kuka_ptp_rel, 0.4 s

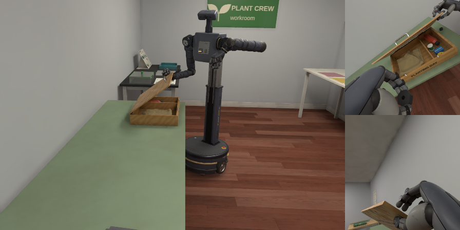R joints -18 2 0 109 -44 29 91, 480 -124 1098, 69 71 -15, 52 -35 78, 16, tips 15 31 124, 24 62 125, 6 62 125, -10 40 66, -21 39 59. L joints 111 89 -103 116 106 -62 -20, 441 351 1222, 0 0 -100, -71 70 0, 26, tips 14 -26 124, 22 -66 125, 6 -66 125, -10 -43 56, -22 -42 51. Torso joints 871. Base. Camera 2333 1562 1588, -71 -62 -33, -66 75 2

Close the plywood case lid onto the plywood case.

R: PTP_REL {A1 -0.86, A2 0.73, A3 -3.64, A4 -7.90, A5 10.54, A6 8.60, A7 -21.54}
R: GRIP(2.0)
L: PTP_REL {A1 0.12, A2 0.02, A3 0.11, A4 -0.05, A5 0.11, A6 -0.21, A7 -0.01}
L: GRIP(10.6)
SET_torso({t1 -1.3})
